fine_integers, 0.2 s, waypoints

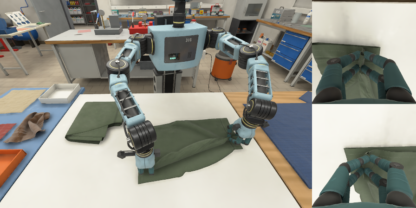R 600 -308 32, -7 2 -100, -98 17 7, 0, tips 18 6 127, 19 18 129, -19 8 132, -19 -7 132. L 570 114 32, -16 3 -99, 97 -17 -16, 1, tips 18 5 127, 19 -13 128, -19 -16 129, -19 -1 127. Base. Camera 877 -332 571, -76 18 -62, 24 97 -1
59966,-30831,3216,19939,-23743,-912,0,1809,573,12674,1857,1764,12857,-1857,822,13212,-1857,-690,13188,57023,11448,3189,-23088,-19303,1518,102,1823,470,12703,1857,-1253,12783,-1857,-1622,12899,-1857,-52,12666,0,0,0

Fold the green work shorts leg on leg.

60375,-31338,3071,19914,-23673,-907,0,1829,2807,10811,1857,-1957,10396,-1857,-3778,9008,-1857,3868,8998,57296,11295,2992,-23071,-19121,1536,0,1833,-1793,11210,1857,2362,10129,-1857,2343,10113,-1857,-3403,9580,5,7,1
